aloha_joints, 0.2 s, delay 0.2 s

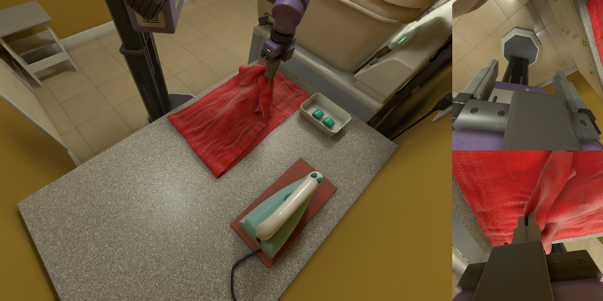R joints 140 -15 -41 95 60 -77 21, 498 -407 104, -1 -1 -100, -71 -70 1, 4. L joints 140 13 85 87 96 122 -147, 358 -28 310, 0 0 -100, 0 -100 0, 94. Torso joints 720. Camera 351 -990 586, 2 49 -87, 100 5 5
[2.444, 0.231, 1.481, 1.524, 1.678, 2.136, -2.559, 1.00, 2.445, -0.258, -0.722, 1.656, 1.048, -1.352, 0.371, 0.04, 0.720]

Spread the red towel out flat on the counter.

[2.444, 0.233, 1.481, 1.526, 1.679, 2.135, -2.557, 1.00, 2.345, -0.210, -0.566, 1.597, 0.967, -1.168, 0.428, 0.02, 0.721]
